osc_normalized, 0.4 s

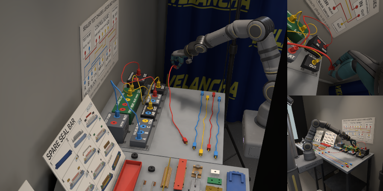R 519 -297 172, 11 -30 -95, 88 -41 23, 2, tips 13 29 104, 13 51 105, 6 38 53. Base. Camera 340 1654 969, 15 -88 -44, -98 -19 3

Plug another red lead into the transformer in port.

[0.309, 0.023, 0.347, 0.305, -0.211, -0.217, 1.00, 0.000, 0.000, 0.000, 0.000, 0.000, 0.000, 0.000, 0.000, 0.000, 0.000, 0.000, 0.000]
